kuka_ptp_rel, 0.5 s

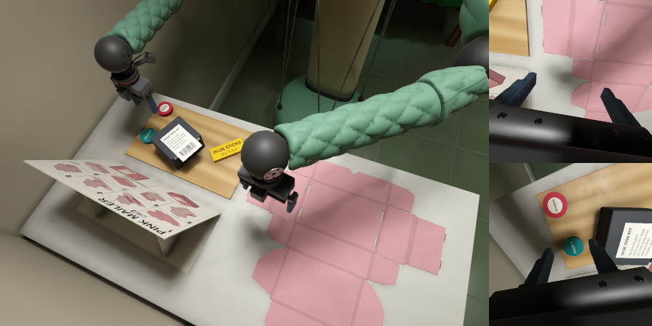R joints 24 26 -21 91 32 -105 20, 782 -316 931, -1 0 -100, -1 100 0, 60. L joints 47 27 -52 80 50 -96 38, 871 170 973, 0 0 -100, 0 100 0, 110. Torso joints 930. Base. Camera 1091 312 1671, -34 -30 -89, -52 85 -9

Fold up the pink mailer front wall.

R: PTP_REL {A1 3.22, A2 -6.07, A3 -4.84, A4 -1.67, A5 -2.03, A6 -5.25, A7 3.65}
